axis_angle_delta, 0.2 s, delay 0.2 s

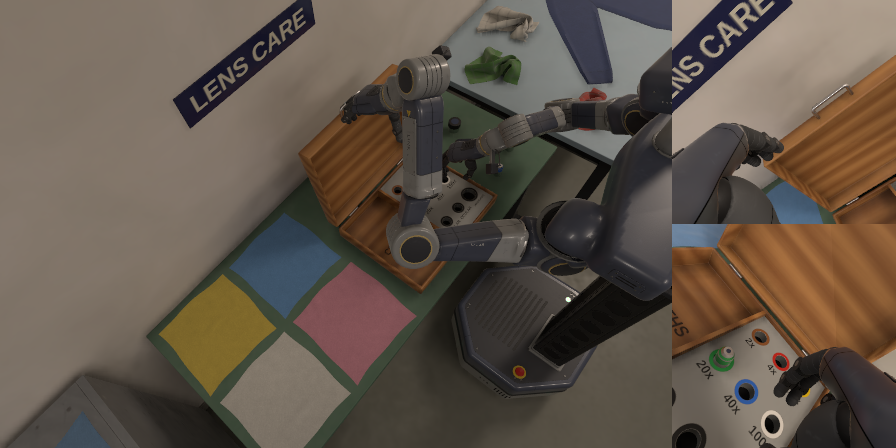R 419 18 129, 0 2 -100, 94 35 1, 44, tips 15 17 124, 24 76 125, 6 76 125, -10 40 66, -22 39 59. L 519 244 486, 0 0 -100, -100 0 0, 96, tips 15 12 123, 21 -106 124, 4 -106 125, -13 -107 122, -28 -104 102. Base. Camera 104 732 1224, 39 -29 -87, -75 -66 -11

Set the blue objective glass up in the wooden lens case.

right position: -3.1 -7.5 -0.3; rotation: -1.00 0.04 -0.06 0.7; gripper: 4.4; thumb: 0.0 0.0 0.0; middle: 0.0 0.0 0.0; ring: 0.0 0.0 0.0; little: 0.0 0.0 0.0
left position: 0.0 0.0 0.0; rotation: 0.80 -0.60 -0.06 0.1
base: 0.0 0.0 0.0
